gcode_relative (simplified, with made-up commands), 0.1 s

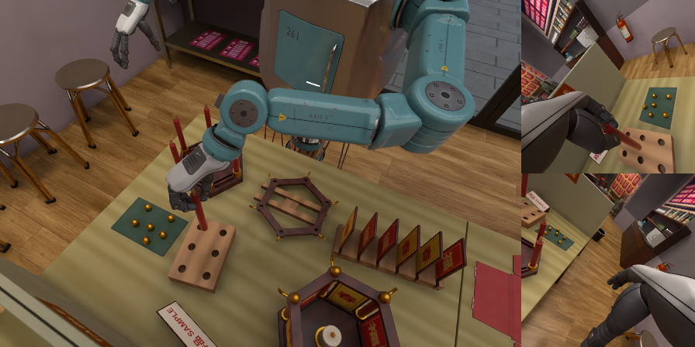R 400 -380 1035, 0 0 -100, 100 0 0, 96, tips 15 -12 123, 24 105 124, 6 106 125. L 616 101 1026, 1 0 -100, -95 30 -1, 9, tips 15 -33 125, 24 -58 126, 7 -57 126. Base. Camera 762 377 1500, -47 -38 -80, -66 75 3

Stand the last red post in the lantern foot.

T2 G91 G1 X-15.0 Y-15.8 Z-1.2 A0.0 B0.0 C0.0 S0.0
